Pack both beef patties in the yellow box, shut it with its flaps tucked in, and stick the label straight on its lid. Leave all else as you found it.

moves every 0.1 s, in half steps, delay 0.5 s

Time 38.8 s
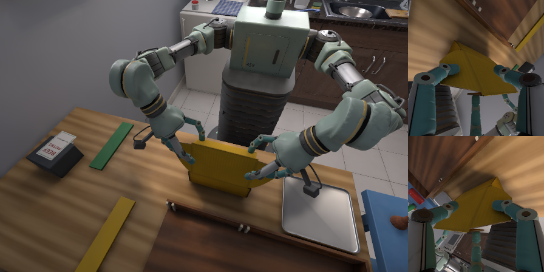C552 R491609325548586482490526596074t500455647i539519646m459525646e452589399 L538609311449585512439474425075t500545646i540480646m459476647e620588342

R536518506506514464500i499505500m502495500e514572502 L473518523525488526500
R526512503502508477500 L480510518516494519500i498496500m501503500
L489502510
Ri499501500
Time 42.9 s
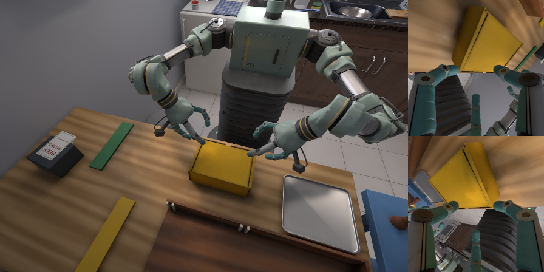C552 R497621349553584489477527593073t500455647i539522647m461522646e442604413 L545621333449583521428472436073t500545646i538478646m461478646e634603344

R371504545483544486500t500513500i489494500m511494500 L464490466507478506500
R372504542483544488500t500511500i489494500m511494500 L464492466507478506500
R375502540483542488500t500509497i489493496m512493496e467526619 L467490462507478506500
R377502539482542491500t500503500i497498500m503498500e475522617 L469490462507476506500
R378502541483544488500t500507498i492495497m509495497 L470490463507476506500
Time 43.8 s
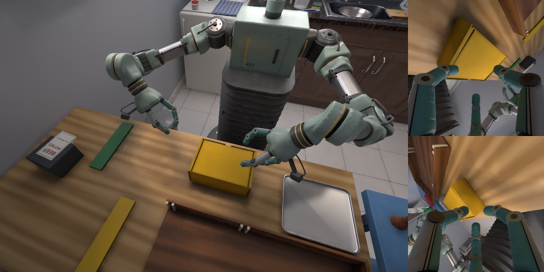C552 R467622357552574459513541590029t500477645i520511645m480511646e430611440 L537619325443580516442474423073t500545646i538478646m461478646e627604343

R377504539482544489500e509516575 L480494476503484503500
R377504539483542488500t500498501e513524560
R380504540483544488500
R381504538484544490500 L503496501
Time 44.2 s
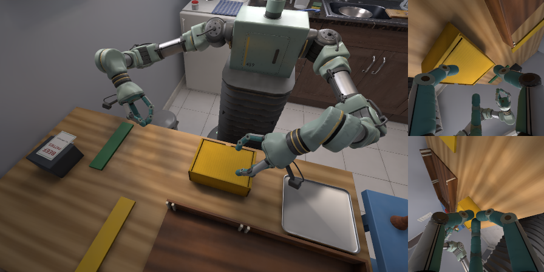C552 R446622363544566439539547579008t500485643i510506642m491505642e428613460 L531618318439578512454477414073t500545646i539478646m461478646e622604343

R382506535484544490500
R382508531484542490500
R384512525484540490500
R387516517484540490500
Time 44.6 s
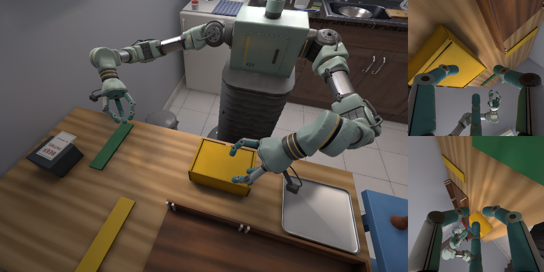C552 R424623369531556423560551562029t500477646i519512646m481511646e428614475 L527617314437577508462478410073t500545646i539478646m461478646e618603343

R392522506484538490500
R396528495485536492500e508534456
R400534485488534492500
R408536479488530492500
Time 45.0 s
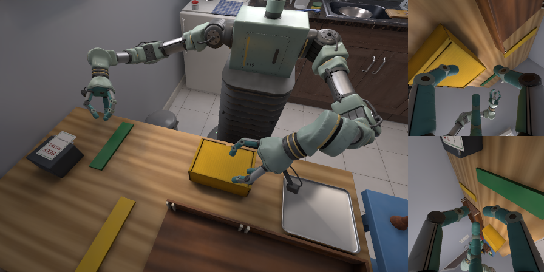C552 R403624374514547413576551539029t500477646i520512646m481511646e431620481 L527617314436577508462478410073t500545646i539478646m461478646e618603343

R437526483493522494500
hold
R493500499
hold
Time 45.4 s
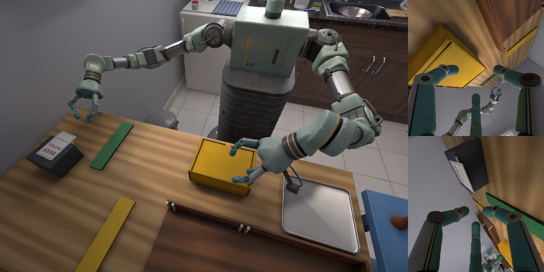C552 R383629374497538408585549517029t500477646i520512646m481511646e433625478 L527617314437577508462478410073t500545646i539478646m461478646e618603343

hold
R499498487
R495502471
R492504460
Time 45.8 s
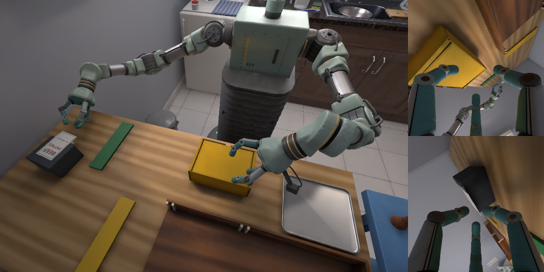C552 R372633371487535407588546505030t500477646i520512646m481511646e433628470 L527617314437577508462478410073t500545646i539478646m461478646e618603343

R491506458
R491506458
R492506460
R495502471
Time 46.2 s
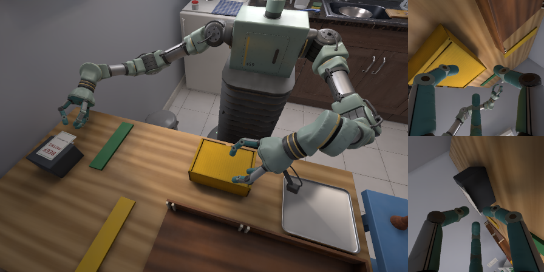C552 R372633370487535407588547505030t500477646i520512646m481511646e433628470 L527617314437577508462478410073t500545646i539478646m461478646e618603343

hold
hold
hold
Rt500504500i497498500m503498500
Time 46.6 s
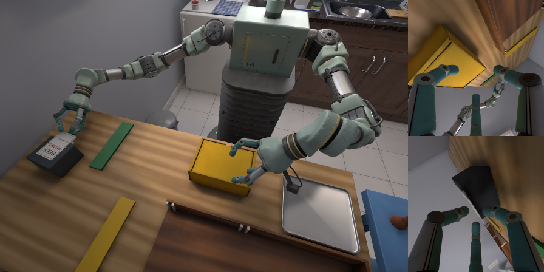C552 R370635363487535407588547505030t500477646i520512646m481511646e433627462 L527617314437577508462478410073t500545646i539478646m461478646e618603343

Rt500505500m504498500
Rt500505500i496498500
Rt500505500i496498500m504498500
Rt500505500i496498500m504498500
Rt500505500i496497500m504498500
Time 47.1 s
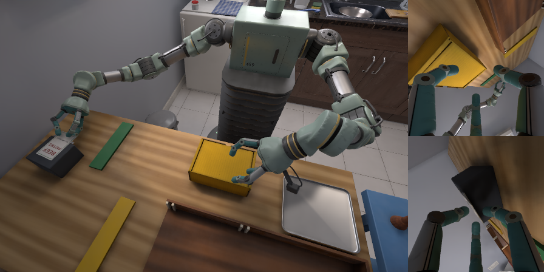C552 R369636360487535407588547505029t500477647i520512646m481511646e433626457 L527617314437577508462478410073t500545646i539478646m461478646e618603343

Rt500505500i496497500m504498500
Rt500505500i496497500m504498500
Rt500505500i496498500m504498500
Rt500505500i496498500m504497500
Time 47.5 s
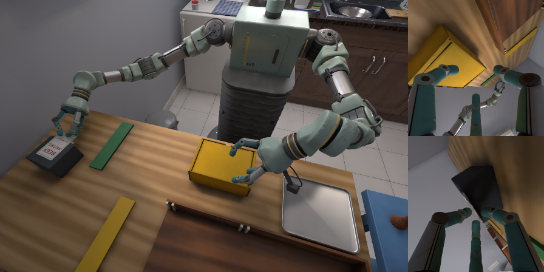C552 R369636360487535407588547505019t500483647i515509646m485509646e433626457 L527617314437577508462478410073t500545646i539478646m461478646e618603343

Rt500505500i496497500m504497500
Rt500505500i499500500m504497500
Ri500500499m505497499
Rt500505497i492495496m506496496
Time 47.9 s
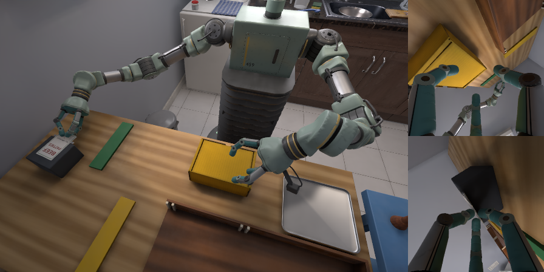C552 R369636360487535407588547505008t500489647i511506647m489506647e433626457 L527617314437577508462478410073t500545646i539478646m461478646e618603343

Rt500510493i486492491m512493491
Rt500511493i483490490m514492490
R503496503t500510494i486492492m512494492
R503486503t500511494i485492491m513493492
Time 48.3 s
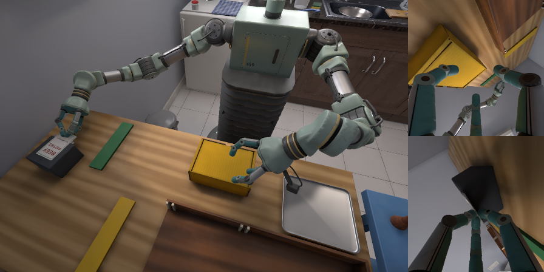C552 R369636360487535407588547505002t500493648i510506648m492504647e433626457 L527617314437577508462478410073t500545646i539478646m461478646e618603343

R503474503t500512493i484491490m515492490
R503448503t500513492i483490489m516492489
R503428503
R504410505
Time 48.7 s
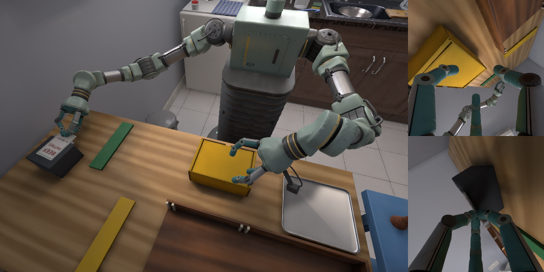C552 R369635360487535407588547505000t500494647i508505646m493503646e433626457 L527617314436577508462478410073t500545646i539478646m461478646e618603343

R504412505t500513493e487464491
R503438503e492476488
R503466501e497488488
hold
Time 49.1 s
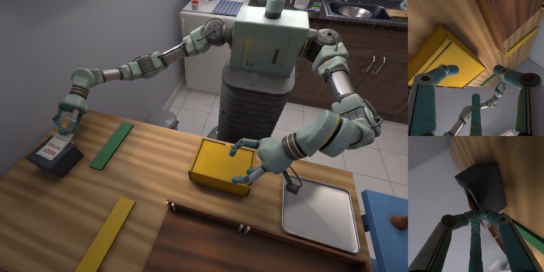C552 R369631360487535407588547505000t500494646i507504646m494503646e432624458 L527617314437577508462478410073t500545646i539478646m461478646e618603343

hold
R503496503498500501500
hold
hold
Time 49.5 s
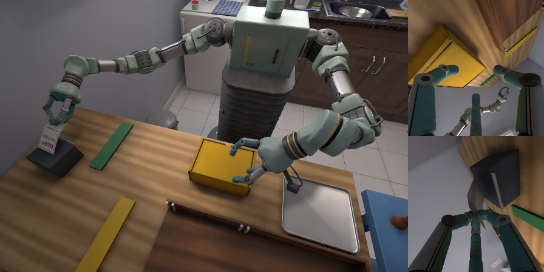C552 R369618360487535407588547505000t500494646i507504646m494503646e430618458 L527617314436577508462478410073t500545646i539478646m461478646e618603343

R542478516502498499500
R582462526505498497500
R621454523509498496500
R634462508508498494500e504508556
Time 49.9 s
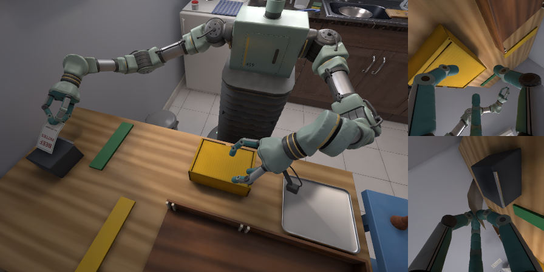C552 R369618360487535407588547505000t500494646i507504646m494503646e429618458 L527617314437577508462478410073t500545646i539478646m461478646e618603343

R638476489508498494500
R639484475507498492500
R638488469508496494500
R640488468508496494500
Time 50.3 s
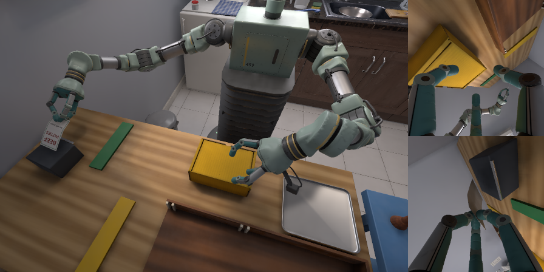C552 R376615362488536408589546506000t500494646i507504646m494503646e429619463 L527617314437577508462478410073t500545646i539478646m461478646e618603343

R638488469508496494500
R638488469506498495500
R638490469506498495500
R639490466508498494500
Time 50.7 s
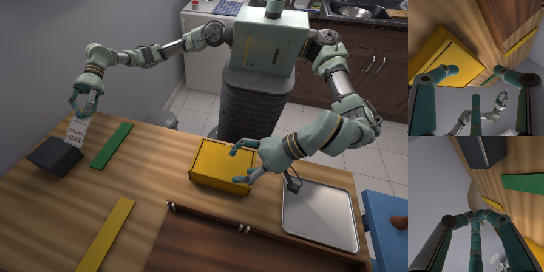C552 R399611361489541410590543509000t500494646i507504646m494503646e430620471 L527617314437577508462478410073t500545646i539478646m461478646e618603343

R639492466508498494500
R639492466508498494500
R638494469508498494500
R638496469508496494500
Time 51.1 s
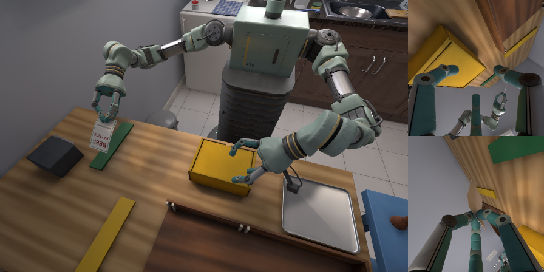C552 R422610355492546411591539512000t500494646i507504646m494503646e429619468 L527617314437577508462478410073t500545646i539478646m461478646e618603343

R639498466508496494500
R639500466508496494500
R641500466508498494500e526466389
R639500466508498494500e515426400
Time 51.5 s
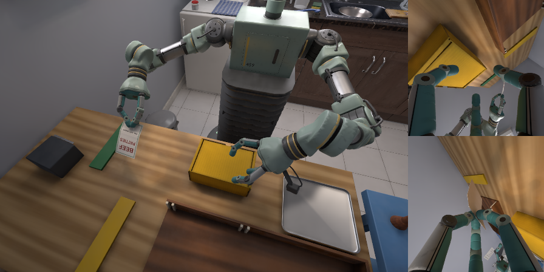C552 R446609349494550414592536514000t500494646i507504646m494503646e430619457 L527617314437577508462478410073t500545646i539478646m461478646e618603343

R639500466508498494500e512392406
R638504469508498494500e522384404
R638504469508498494500e537388399
R638506469508498494500e553402396
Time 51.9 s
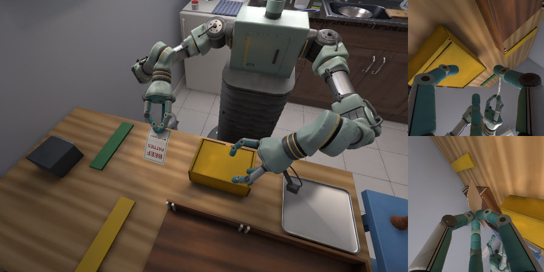C552 R469610344497555416593532518000t500494646i507504646m494503646e433619439 L527617314437577508462478410073t500545646i539478646m461478646e618603343

R637506467508498494500e569416393
R630506471508498494500e576436403
R593502481
R549500491
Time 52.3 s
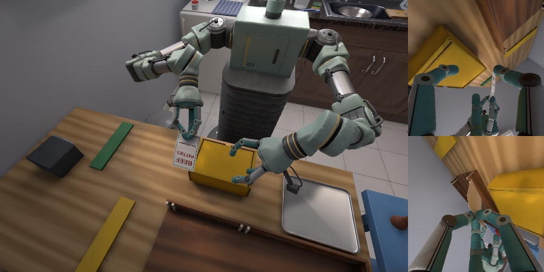C552 R492610338500558419594528520000t500494646i507504646m494503646e436604422 L527617314437577508462478410073t500545646i539478646m461478646e618603343

hold
R499498503
hold
hold
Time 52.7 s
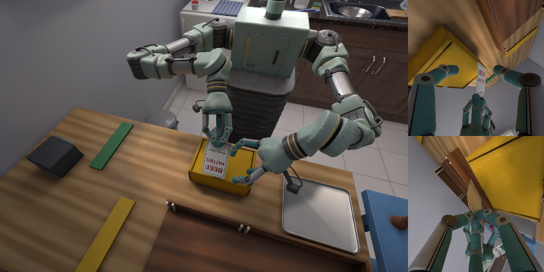C552 R515612332502562422595523521000t500494646i507504646m494503646e447588404 L528617314436577508462478410073t500545646i539478646m461478646e618603343

hold
R504514509509498500500
R506530517515496500500 L495500504
R509544524522496501500 L467506511
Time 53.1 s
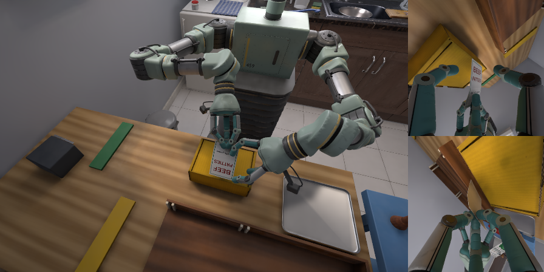C552 R518612331503563422595523522000t500494646i507504646m494503646e451586400 L527617314436577508462478410073t500545646i539478646m461478646e618603343

R509548524524496500500 L434514520
R509548524524496500500 L409522527
R506546523522496501500 L403526528
R507532519516496501500 L422530523
L448534517
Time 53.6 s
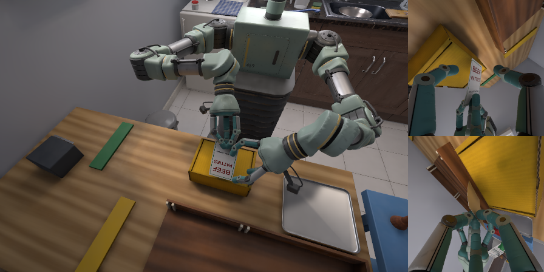C552 R518614332504566425595522524000t500494646i507504646m494503646e451586400 L528617314436577508462478410073t500545646i539478646m461478646e618603343

L475538512
L489538510
L497526508
L500512504
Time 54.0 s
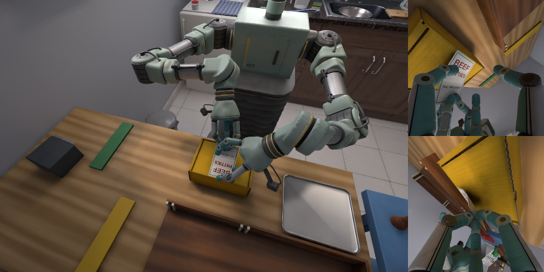C552 R520623336505575434594518529000t500494646i507504646m494503646e452589399 L515620317437577509462478410073t500545646i539478646m461478646e608605344

Li504498501
Li506497502
L501504502i507496502
Li508496502
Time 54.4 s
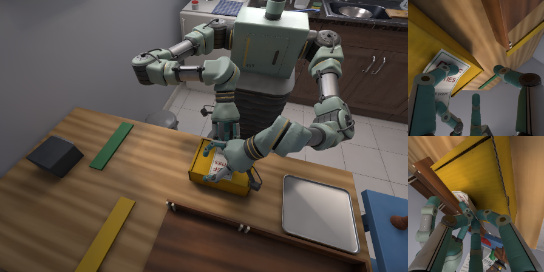C552 R520626338506578437594518530000t500494646i507504646m494503646e452590399 L508627319437577508462478410073t500545646i538478646m461478646e602608345

Li509496502
R500498500 Li510495502
Li511495502
Li512494502
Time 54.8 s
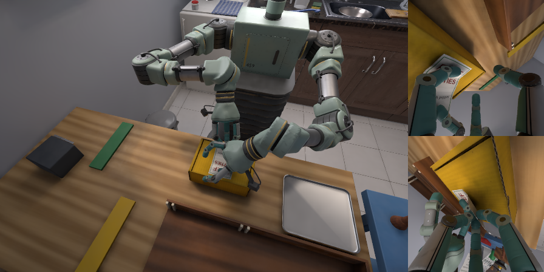C552 R520625338506578437594518530000t500494646i507504646m494503646e452590399 L507628320437577508462478410070t500545646i534480645m461478646e602609345

Li513494502
Li513493501
Li514493501
Li514492501
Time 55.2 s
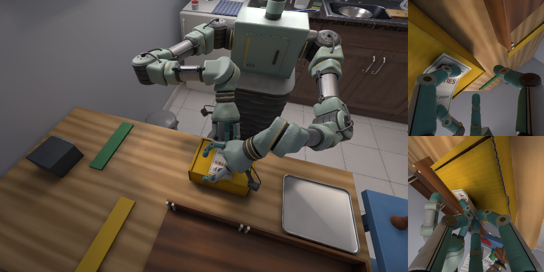C552 R520625338506578437594518530000t500494646i507504646m494503646e452590399 L507628320437577508462478410070t500545646i534480646m461478646e602609345

R499498503t500507496i492495495m508495495 L503508501i515492501
R501496506t500499500i500499500m501500500 L503510501i516492501
R502496510t500498500i501501500m499501500 Li516491501
R503496512t500497500i502501500m498501500 Li517491501
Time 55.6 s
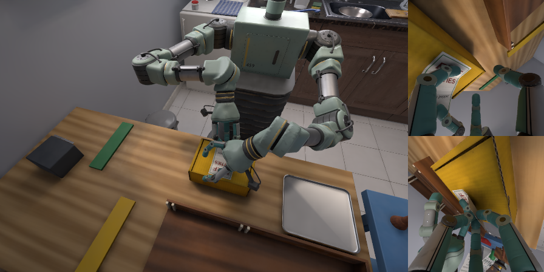C552 R520625338506578437594518530000t500494646i507504646m494503646e452590399 L507628320437577508462478410071t500545646i535480646m461478646e602609345

R504496509t500497499i503501499m497502499 Li518490501
R504494509t500493500i506503499m495503500 Li519490501
Rt500493500i506503498m495503500
R503494507i505503499 Li521491500
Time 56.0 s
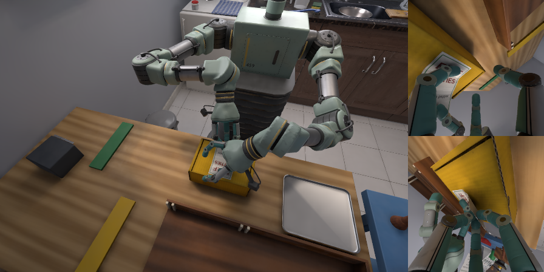C552 R520625338506578437594518530000t500494646i507505647m493504646e452590399 L507628320437577508462478410071t500545646i535479646m461478646e602609345

R503494505
R503494507i501501499 Li522492500
Li522492500
Li523492500
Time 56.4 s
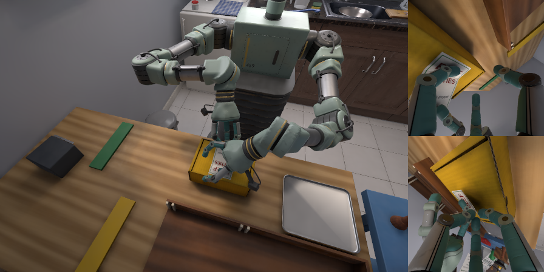C552 R520626339505578437594518530008t500489646i512507647m490505646e452590399 L507628320437577508462478410071t500545646i535478646m461478646e602608345

R503496505i499500499
R503496505 Li524493500
Ri498500499
Ri498499499 Li525493500
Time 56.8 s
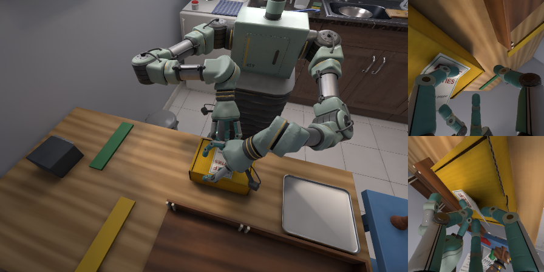C552 R520625339505578437594518530018t500484646i517510647m487507646e452589399 L507627320437577508462478410072t500545646i536477646m461478646e602608345

hold
Ri498499500 Li525492500
R504496509i498499501 Li525492500
R509494524 Li526492500
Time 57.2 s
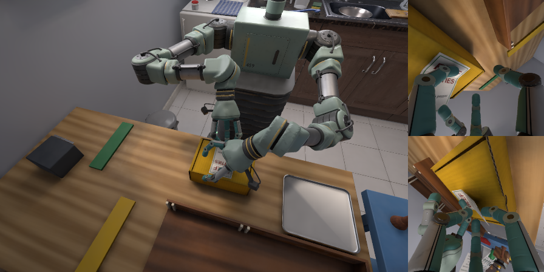C552 R520625340506578437594518530018t500484646i517509646m487508646e452589399 L507627320437577508462478410072t500545646i536477646m461478646e602608345

R500488538500496500500 L504498498
R477486537500486500500 L502470499
R455484532502478499500 L508458512507494501500i526492499
R441484530502474499500 L515464537517484499500e509502500
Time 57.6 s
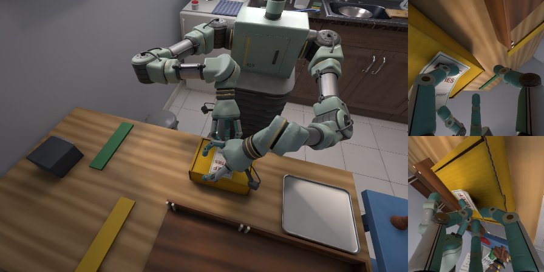C552 R520625340506578437594518530017t500484646i515509646m487508646e452589399 L507627320437577508462478410072t500545646i537478646m461478646e602608345

R439484530502472499500 L522488552525478497500i509497498
R439482530500472500500 L520512544529476495500i486504501
R439484530502472499500 L515532524523480498500i479507501
R438486529502472499500 L510548508i479506500
